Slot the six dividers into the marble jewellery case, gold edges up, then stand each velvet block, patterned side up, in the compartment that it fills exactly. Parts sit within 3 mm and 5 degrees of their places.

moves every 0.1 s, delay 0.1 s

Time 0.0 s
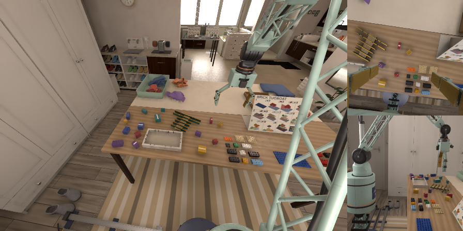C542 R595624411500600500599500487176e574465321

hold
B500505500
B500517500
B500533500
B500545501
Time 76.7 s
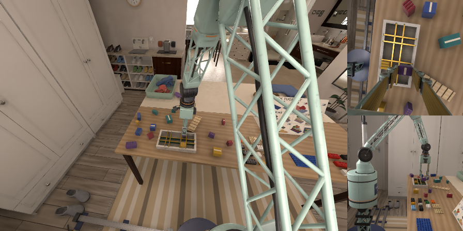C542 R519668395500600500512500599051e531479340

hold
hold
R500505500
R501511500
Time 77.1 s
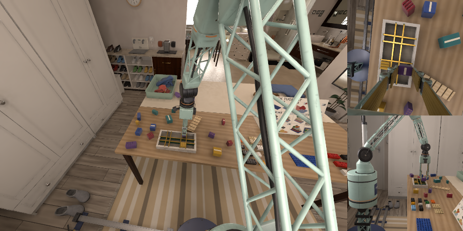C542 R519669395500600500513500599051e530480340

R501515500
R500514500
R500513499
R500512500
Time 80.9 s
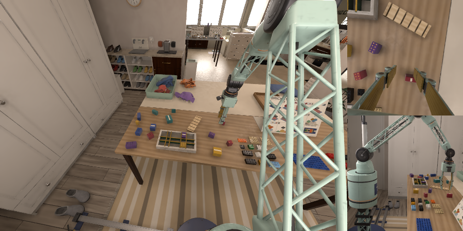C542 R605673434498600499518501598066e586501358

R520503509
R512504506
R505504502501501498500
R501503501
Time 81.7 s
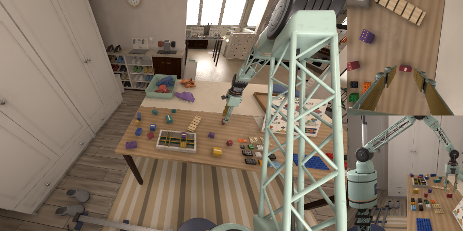C542 R611675437500600500519500598066e589504359

R500504500
R500510501500501500500
R501514502500502500500
R501514501
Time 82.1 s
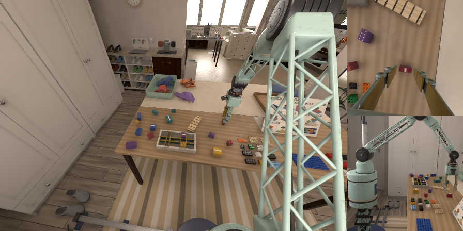C542 R611679437500600500520500598066e589506361

R501510500
R500507500
hold
hold
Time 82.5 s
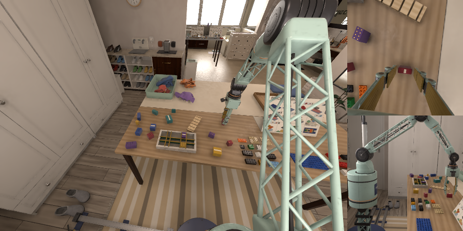C542 R611682437500600500521500598066e589508362

R500500500
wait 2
R500500500500501500460
R500500500500501500460
R500500500500500500460
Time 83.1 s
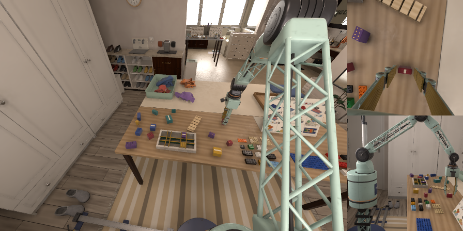C542 R611682437500600500521500598066e589508363

R500500500500500500460
R500500500500500500460
R500501500500500500490
R500495500500500500490
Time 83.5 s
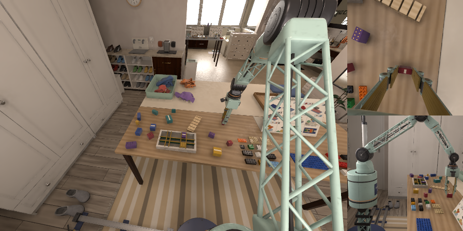C542 R611682437500600500521500598051e589508363

R499485500500500500490
R491472497
R478463493500499500500
R464466488
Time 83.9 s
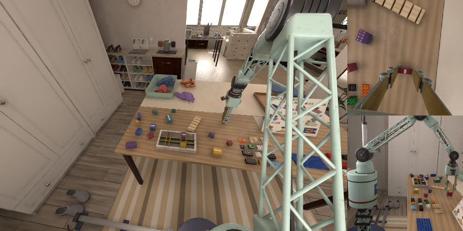C542 R608674436500600501521499598051e586501358

R453477486499499500500
R447489484
R444496482498498501500
R444499482
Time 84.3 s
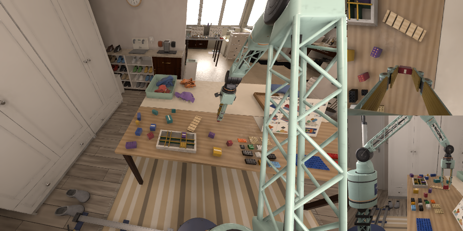C542 R589665430501600501520499598051e573491352

R444501483
R444501482499499501500
R444500482
R445500482499499502500
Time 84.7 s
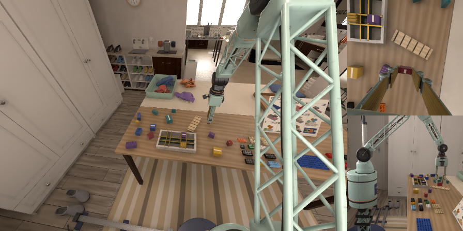C542 R566666423502600501518499598051e558487350

R445500483499498502500
R444501483
R444501482
R445500482499499502500
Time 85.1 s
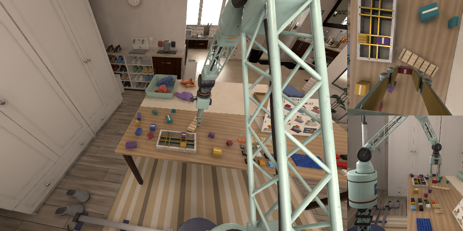C542 R543666415502600501516499599051e544484346

R445500483
R444500483499499502500
R444500482499498501500
R444500482
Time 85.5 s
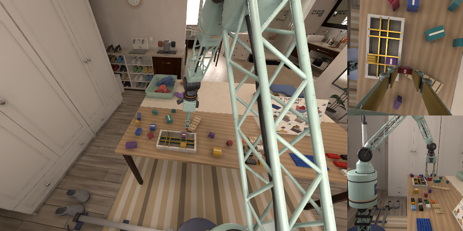C542 R517666407501600501514499599051e529482343

R444500483
R449501484499499502500
R457501486
R468502490
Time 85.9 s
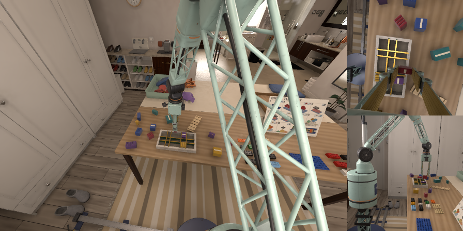C542 R498666401502600501513499599051e516482339

R478504494499499502500
R487505497
R494505498
R498503499
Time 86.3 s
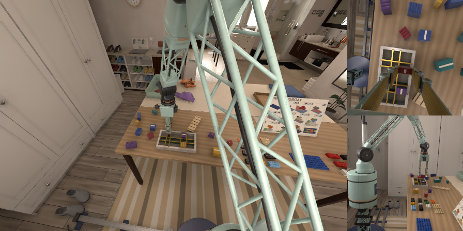C542 R490667398501600500512500599051e512483339

hold
hold
hold
R500505500
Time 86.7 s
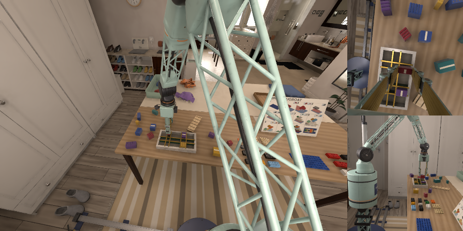C542 R489668398500600500512500599051e512484339

R500511500
R500515501
R500514500
R500513500
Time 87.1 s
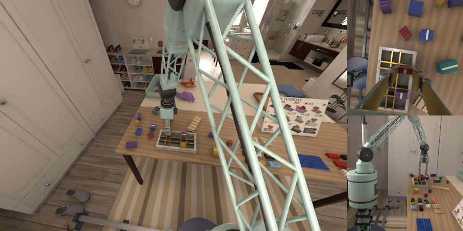C542 R490673398500600499512501599051e511487342

R500512500
R500511500
R500510500
R500507500
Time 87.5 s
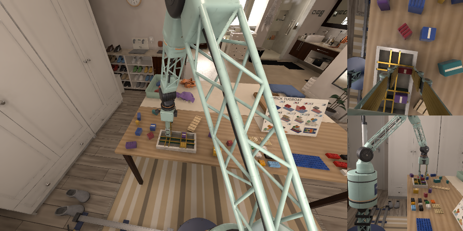C542 R490678398500600499512500599051e510490345

R500504500
R500502500
hold
hold
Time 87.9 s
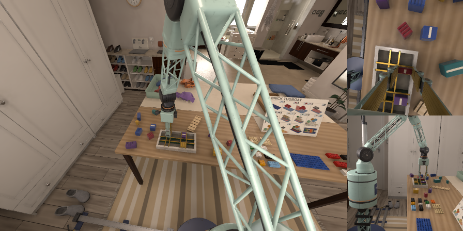C542 R489679398500600500512500599051e510491346

hold
R500500500500500500515
hold
hold
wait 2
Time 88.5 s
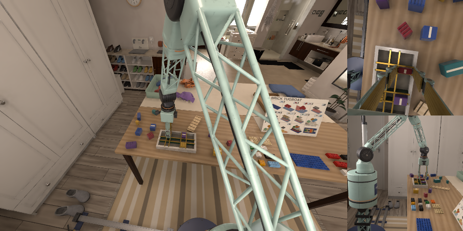C542 R489679398500600500512500599066e510491346

hold
R500495500
R499486500
R490482506500499500500
R475486516500498500500
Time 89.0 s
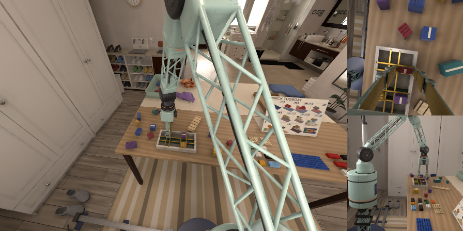C542 R489675398500600500512500599066e510488343

R462494524500497500500
R456499527500497500500
R455502527500497500500
R455503528501496500500
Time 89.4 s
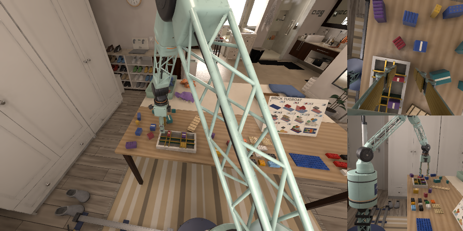C542 R474672408501600499508501600066e501494345

R459503525501496501500
R466502521
R475503516501498502500
R483503511
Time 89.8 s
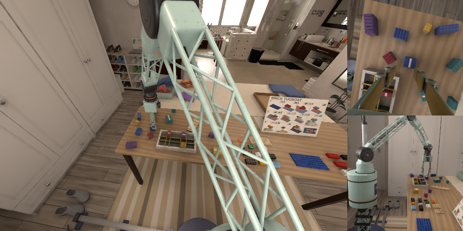C542 R457673418501600498504502600066e493502348

R490504508
R495504504
R498503501
hold
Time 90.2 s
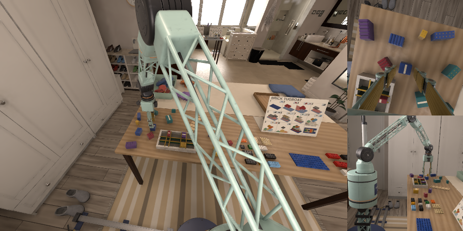C542 R454675420500600499503501600066e492504349

hold
hold
R501507500500505500500
R501513500500510500500
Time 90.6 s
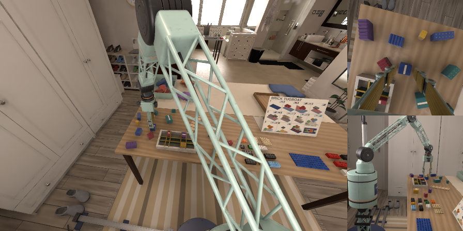C542 R454675420500600500504500600066e492504350

R501516500500510500500
R500512500501506500500
R500508500
R500506500
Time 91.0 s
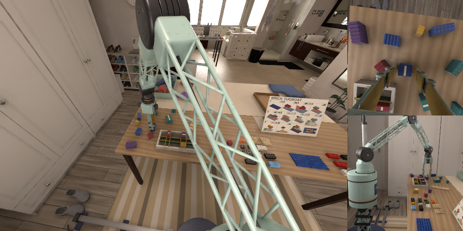C542 R454681420500600500515500599066e490507352

R500503500500500500500
hold
hold
hold
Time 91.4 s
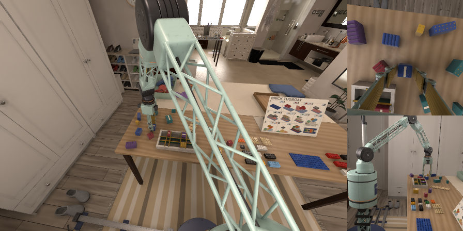C542 R454682420500600500515500599066e490508352

R500500500500500500460
R500500500500500500460
R500500500500500500460
R500500500500500500460
R500500500500500500490
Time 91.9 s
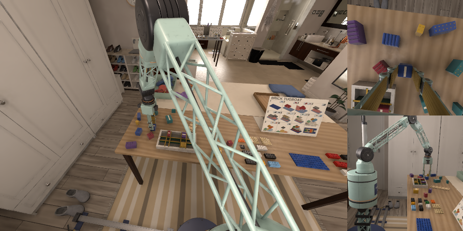C542 R454682420500600500515500599052e490508352

R500500500500500500490
R500495500500500500490
R501487499
R504476496
R510466492
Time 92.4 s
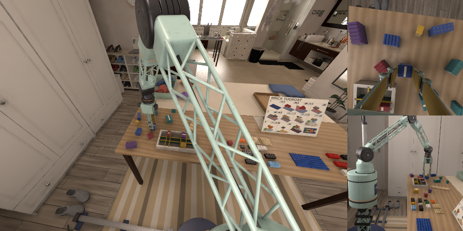C542 R455675419500600501515499599052e492504349

R519465485499499500500
R527474478
R533487473499499499500
R536495470499499499500
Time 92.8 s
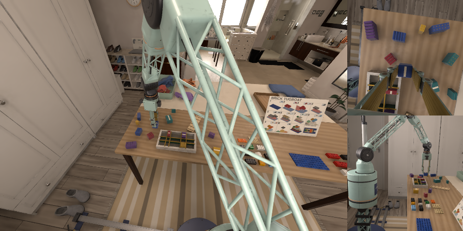C542 R465666411499600502514499599052e500491342

R534499471
R529501476498499499500
R521502482
R514504488
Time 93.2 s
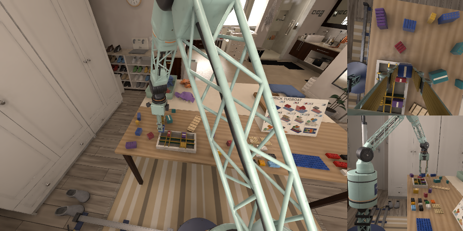C542 R478666401499600501513499599052e506485338

R508505494
R504505497
R502503499
hold
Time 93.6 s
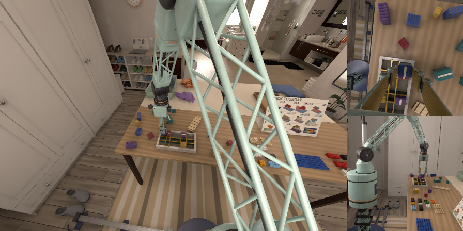C542 R479668399500600500513500599052e506486339

hold
hold
R499505500500501500500
R499511500500503500500
R499514500500503500500
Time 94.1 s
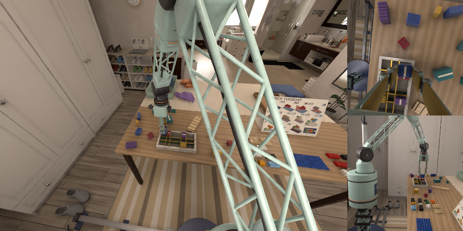C542 R479669399500600500514500599052e506487340

R500514500
R500513500501501500500
R500513500
R500510500
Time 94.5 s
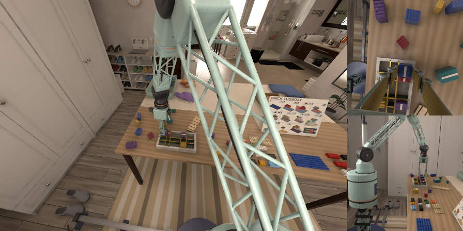C542 R479675399500600500516500599052e504491343

R500508501
R500507501
R500505500
hold
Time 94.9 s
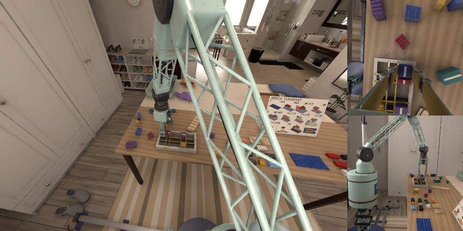C542 R479679400500600500517500599052e503492345

hold
R500501500500500500510
R500500500500500500506
hold
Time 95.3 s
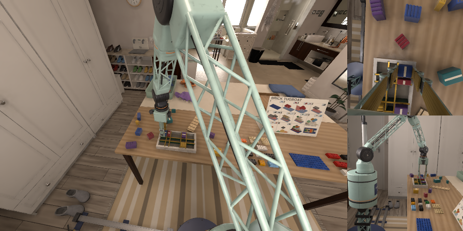C542 R479679399500600500516500599052e503492345

hold
R500499500
R499491500
R496483498500499500500
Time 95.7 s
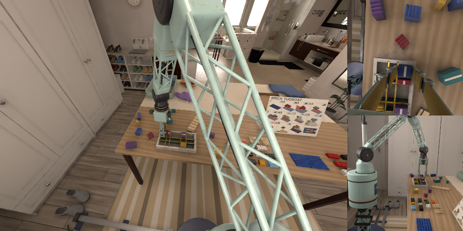C542 R479679399500600500517500599058e504492344

R481482492500496500500
R463488486500494500500
R452495481499494499500
R451499480499494500500
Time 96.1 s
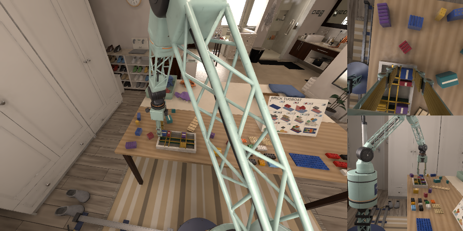C542 R466672394500600500510499600058e497489337

R451502481500493500500
R451503480500493501500
R450502480500493501500
R451501481499494501500
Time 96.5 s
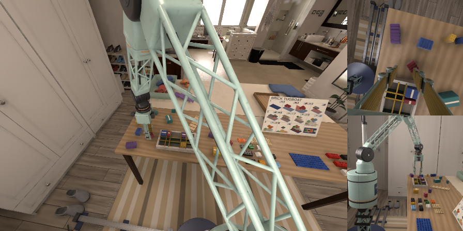C542 R449673387501600501501499600058e484491331

R451501480499494501500
R452502481499494502500
R459502483500494502500
R466501487500495502500
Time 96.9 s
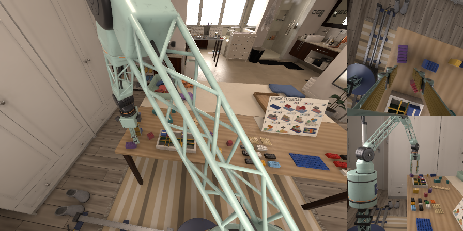C542 R429673379502600500492500600058e472494326

R476502490
R484503494499498502500
R492504497
R497504499500499501500
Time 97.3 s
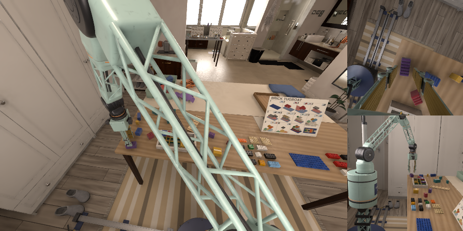C542 R419674375501600500488500599058e467496324

hold
hold
hold
R501506501500500501496
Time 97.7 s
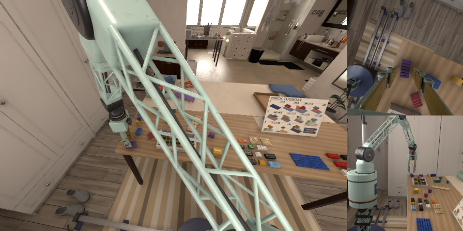C542 R419675375500600500487500599058e467496324

R501513501
R501516501
R500513500
R500508500
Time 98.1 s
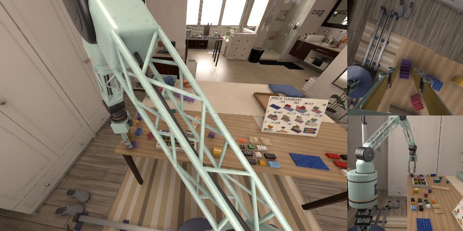C542 R419680375500600500487500599054e466499326

R500505500
hold
hold
hold
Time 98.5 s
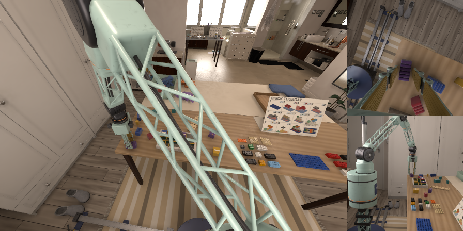C542 R419682375500600500487499599054e465500327

R500500500500500500460
R500500500500500500460
R500500500500500500460
R500500500500500500460
R500500500500500500490
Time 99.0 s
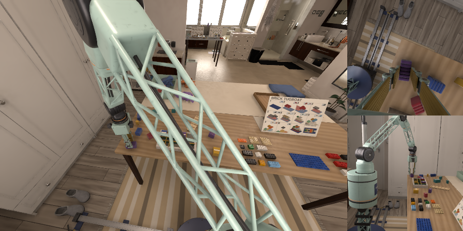C542 R419682375500600500487499599039e465500327

R500500500500500500490
R500495500500500500490
R501486500
R508474500
R519465500499501499500
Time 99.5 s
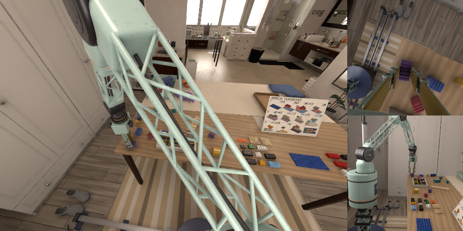C542 R420678375500600501487499599039e468496325

R532466499499503499500
R542476499499504499500
R549488500499505499500
R552495500499505499500
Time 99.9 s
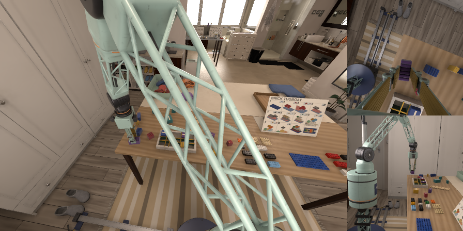C542 R434666375499600501491499600039e481485322

R553499499499505499500
R553500499499504498500
R553500499499504498500
R552500499500505498500
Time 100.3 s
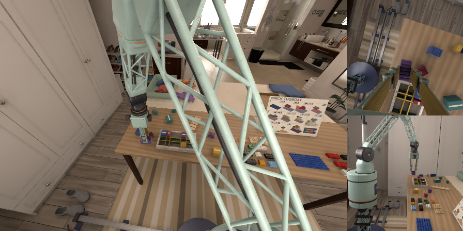C542 R458666375499600500499500600039e493480324

R553500499500505498500
R553501500500505498500
R553501500499504498500
R552500499499504498500
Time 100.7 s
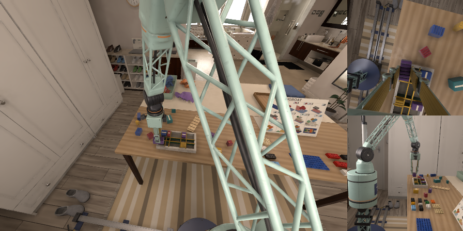C542 R480666375499600500506500600039e506476327

R548500499500504498500
R541501500500504498500
R531503499500503498500
R521504500500502498500
